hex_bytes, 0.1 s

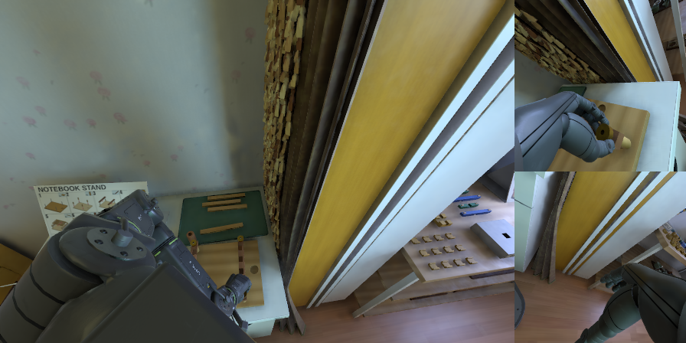R 311 863 -93, -3 100 -9, 31 10 94, 81, tips 13 -10 103, 18 89 104, 3 90 105, -11 90 102, -24 88 86. L -48 758 195, 0 100 0, -47 0 -88, 18, tips 13 -23 104, 20 -54 106, 5 -54 104, -8 -34 54, -18 -33 49. Base. Head 35 45. Camera 1597, 0 70 71, 100 0 0

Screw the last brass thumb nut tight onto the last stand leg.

8008008008008008000008008008008008008008008008008008008008008008008068008008098089F3F928008008008008008008008008008008007EF80C8007F5800800800800800
